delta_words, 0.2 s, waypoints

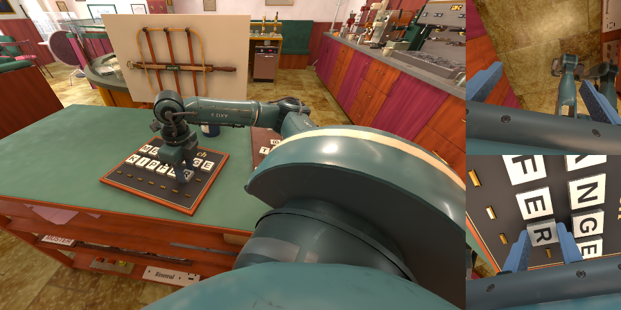R -139 377 365, 0 100 0, 35 0 94, 37. L -430 220 -211, 0 100 0, 57 0 82, 110. Base. Head -55 40. Camera 410, 0 64 77, 100 0 0

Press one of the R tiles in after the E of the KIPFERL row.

R down 15 close 10 L right 0 B500500500
